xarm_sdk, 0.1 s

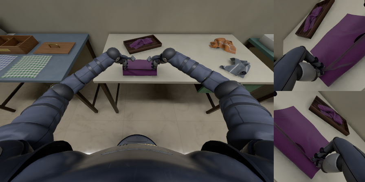R 654 -134 901, 4 1 -100, 98 22 4, 0, tips 15 43 124, 27 48 125, 7 51 127, -10 43 56, -22 42 51. L 655 88 902, 3 -1 -100, -98 20 -3, 0, tips 14 -42 125, 23 -49 125, 5 -52 126, -10 -43 56, -22 -42 51. Base. Head 0 57. Camera 119 0 1401, 54 0 -84, 0 -100 0
right.set_servo_cartesian([654.4, -134.0, 900.5, 177.8, -0.1, 102.6])
right.set_gripper_position(0)
right.move_thumb(15.0, 42.8, 124.3)
right.move_index(26.8, 48.0, 125.0)
right.move_middle(7.0, 51.0, 126.7)
right.move_ring(-9.9, 42.8, 55.6)
right.move_little(-21.9, 42.2, 50.9)
left.set_servo_cartesian([654.9, 88.1, 902.3, -178.0, -0.1, -101.5])
left.set_gripper_position(0)
left.move_thumb(13.8, -42.3, 124.7)
left.move_index(23.4, -48.6, 125.2)
left.move_middle(5.5, -51.5, 126.5)
left.move_ring(-10.4, -42.7, 55.8)
left.move_little(-22.0, -41.7, 50.9)
base.move(0.0, 0.0, 0.0)
head.move(0.0, 57.3)

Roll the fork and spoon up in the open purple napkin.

right.set_servo_cartesian([654.7, -134.5, 900.1, 177.8, 0.0, 102.6])
right.move_thumb(18.1, 68.9, 111.5)
right.move_index(19.2, 35.4, 119.1)
right.move_middle(4.4, 35.1, 117.3)
right.move_ring(-9.9, 43.0, 55.3)
right.move_little(-21.4, 41.7, 51.4)
left.set_servo_cartesian([655.3, 89.2, 900.9, -178.0, -0.1, -101.4])
left.move_thumb(18.2, -72.2, 110.4)
left.move_index(19.2, -34.2, 118.4)
left.move_middle(4.8, -36.2, 117.1)
left.move_ring(-10.6, -43.0, 55.6)
left.move_little(-21.6, -41.7, 50.9)
base.move(-0.1, 0.0, 0.0)
